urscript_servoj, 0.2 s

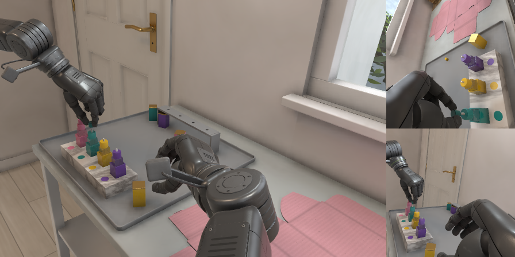R joints 57 78 -54 114 148 -38 -41, 431 -185 158, -9 71 -70, 66 57 50, 36, tips 15 21 124, 21 72 125, 4 72 125, -12 73 122, -28 75 109. L joints 105 57 -92 127 72 -57 12, 457 134 128, 23 13 -97, -50 86 0, 1, tips 15 -34 125, 16 -58 127, 7 -44 67, -10 -42 60, -22 -41 54. Torso joints 185. Base. Camera 149 -551 472, 62 65 -44, 74 -68 5
servoj([0.9941, 1.3562, -0.9389, 1.9931, 2.5744, -0.6690, -0.7070]) # right
rq_move(158) # right
set_thumb([0.015, 0.021, 0.124]) # right
set_index([0.021, 0.072, 0.125]) # right
set_middle([0.004, 0.072, 0.125]) # right
set_ring([-0.012, 0.073, 0.122]) # right
set_little([-0.028, 0.075, 0.109]) # right
servoj([1.8329, 0.9871, -1.5987, 2.2182, 1.2628, -0.9941, 0.2118]) # left
rq_move(251) # left
set_thumb([0.015, -0.034, 0.125]) # left
set_index([0.016, -0.058, 0.127]) # left
set_middle([0.007, -0.044, 0.067]) # left
set_ring([-0.010, -0.042, 0.060]) # left
set_little([-0.022, -0.041, 0.054]) # left
set_torso([0.185])
set_base([0.000, 0.000, 0.0000])

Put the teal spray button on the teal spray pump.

set_thumb([0.015, 0.021, 0.125]) # right
set_index([0.021, 0.072, 0.126]) # right
set_little([-0.027, 0.075, 0.109]) # right
servoj([1.8258, 0.9928, -1.5963, 2.2125, 1.2778, -0.9800, 0.2042]) # left
rq_move(255) # left
set_thumb([0.016, -0.042, 0.123]) # left
set_index([0.017, -0.050, 0.124]) # left
set_middle([0.007, -0.044, 0.066]) # left
set_ring([-0.010, -0.041, 0.060]) # left
set_base([0.000, 0.000, -0.0001])
